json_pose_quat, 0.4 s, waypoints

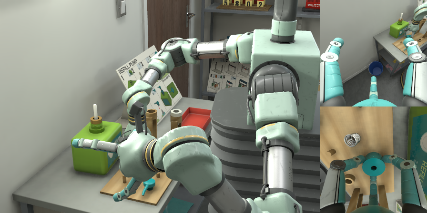R 476 -79 35, 0 0 -100, 64 -77 0, 50, tips 0 -32 147, 28 16 147, -29 16 147. L 370 479 372, 73 -54 -42, -44 -84 31, 142, tips 0 82 147, 71 -41 147, -71 -41 147. Base. Camera 104 1199 813, 20 -90 -40, -98 -22 -1
{"right": {"position": [0.476, -0.079, 0.035], "rotation": [0.001, 0.941, 0.337, -0.001], "gripper": 0.050, "thumb": [0.000, -0.032, 0.147], "index": [0.028, 0.016, 0.147], "middle": [-0.029, 0.016, 0.147]}, "left": {"position": [0.370, 0.479, 0.372], "rotation": [0.255, 0.834, -0.116, 0.476], "gripper": 0.142, "thumb": [0.000, 0.082, 0.147], "index": [0.071, -0.041, 0.147], "middle": [-0.071, -0.041, 0.147]}, "base": [0.000, 0.000, 0.000]}

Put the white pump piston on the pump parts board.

{"right": {"position": [0.505, -0.080, 0.164], "rotation": [-0.004, 0.989, 0.146, 0.032], "gripper": 0.066, "thumb": [0.000, -0.041, 0.147], "index": [0.036, 0.021, 0.147], "middle": [-0.036, 0.021, 0.147]}, "left": {"rotation": [0.254, 0.834, -0.117, 0.476]}}
